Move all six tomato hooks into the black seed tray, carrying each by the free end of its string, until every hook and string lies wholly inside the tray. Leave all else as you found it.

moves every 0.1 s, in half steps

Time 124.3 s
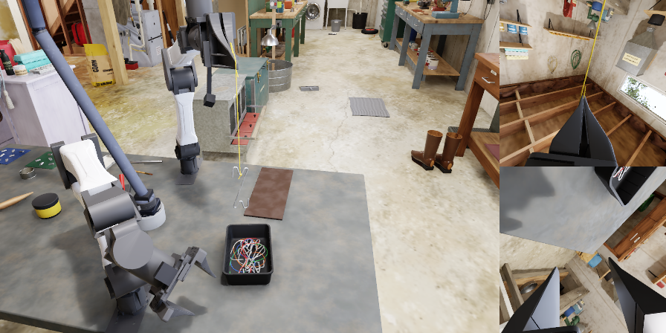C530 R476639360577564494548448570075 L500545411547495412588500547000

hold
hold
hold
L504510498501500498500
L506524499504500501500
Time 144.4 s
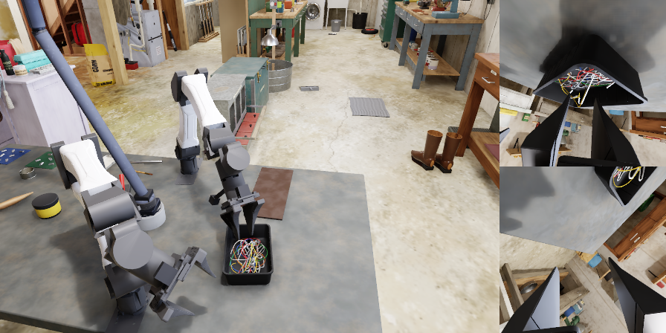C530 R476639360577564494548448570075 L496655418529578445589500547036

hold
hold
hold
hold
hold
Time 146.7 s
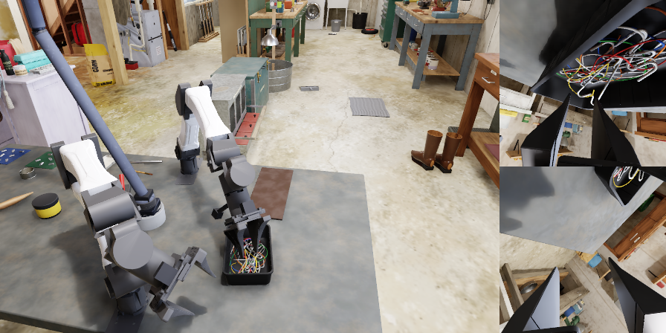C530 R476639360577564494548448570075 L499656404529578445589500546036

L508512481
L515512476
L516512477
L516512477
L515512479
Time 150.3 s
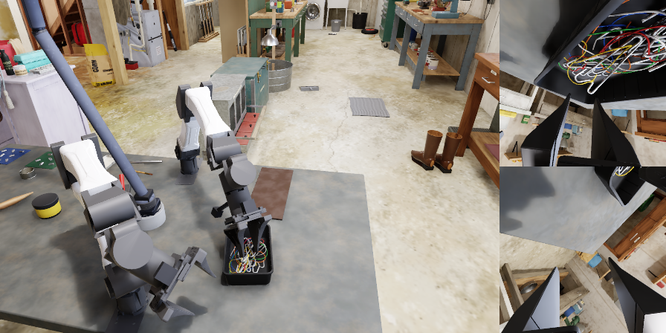C530 R476639360577564494548448570075 L500653402529579446589500546036

hold
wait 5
L497462500497500497494
L497438503
L494412511
L489392519494500498540
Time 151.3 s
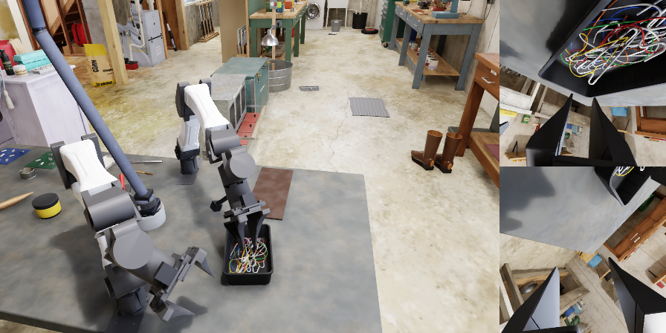C530 R476639360577564494548448570075 L499648403528580446589500546030

L482378534493500496540
L474380546494500498536
L470404555498500499500
L466434557502500501500
L470456548
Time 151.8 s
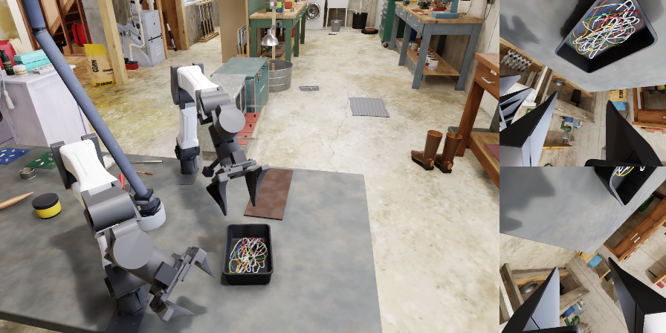C530 R476639360577564494548448570075 L495627414528579445589500546075

L475472539
L481486523
L486494514
hold
hold
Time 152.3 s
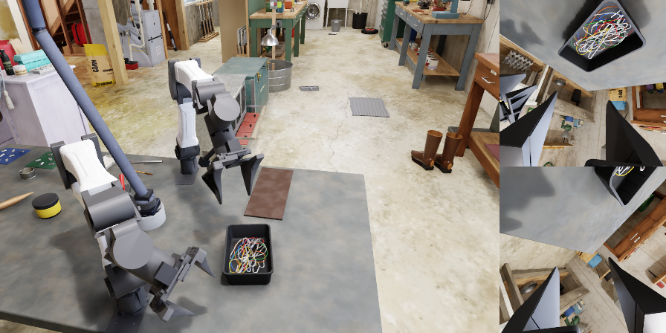C530 R476639360577564494548448570075 L492624418528579445589500546075

hold
hold
hold
hold
hold
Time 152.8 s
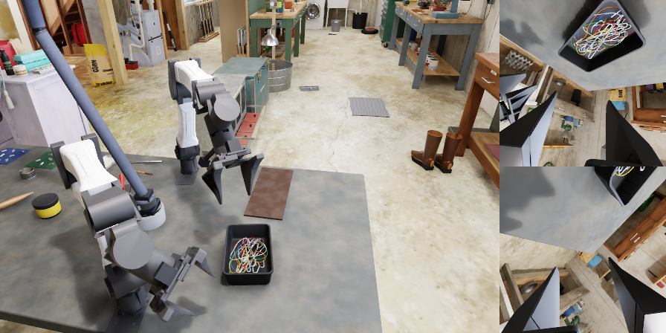C530 R476639360577564494548448570075 L492624418528579445589500546075

done
